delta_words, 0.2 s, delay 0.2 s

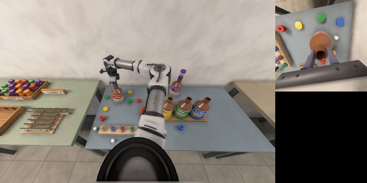R -184 538 549, 0 100 0, -5 0 100, 37. Base. Head 0 48. Camera 1463, 0 74 67, 100 0 0

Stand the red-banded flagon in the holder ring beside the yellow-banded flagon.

R right 16 up 38 near 9 tipaway 0 close 10 B500500500 E500500
